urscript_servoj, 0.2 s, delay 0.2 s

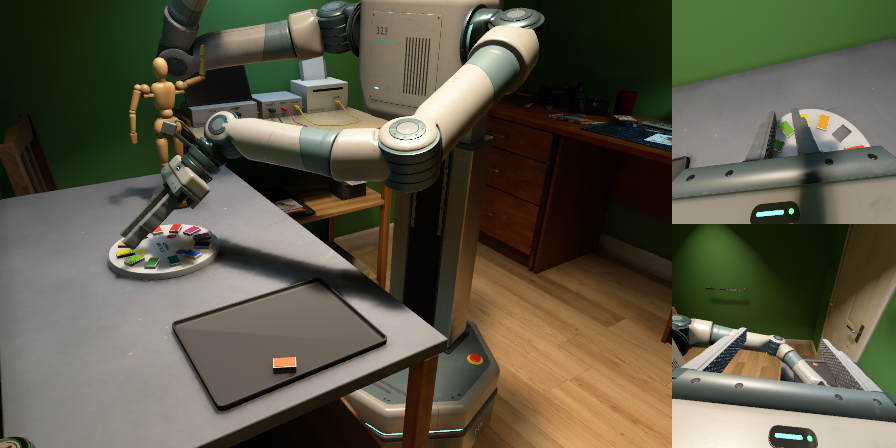R joints 69 49 -11 137 -72 67 25, 411 -118 530, 28 94 -22, 95 -31 -10, 128. L joints 70 6 -84 83 -153 64 62, 770 -149 70, 70 -30 -65, -40 -92 0, 27. Torso joints 696. Base. Camera 1177 673 495, -70 -58 -42, -64 77 1
servoj([1.2059, 0.8517, -0.1935, 2.3978, -1.2636, 1.1639, 0.4303]) # right
rq_move(0) # right
servoj([1.2165, 0.0975, -1.4623, 1.4456, -2.6705, 1.1117, 1.0882]) # left
rq_move(202) # left
set_torso([0.696])
set_base([0.000, 0.000, 0.0000])

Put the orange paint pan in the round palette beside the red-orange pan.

servoj([1.2025, 0.8538, -0.1904, 2.3983, -1.2616, 1.1636, 0.4282]) # right
servoj([1.2466, 0.3916, -1.4765, 1.6245, -2.5079, 0.9087, 0.8883]) # left
set_base([0.000, 0.000, 0.0001])
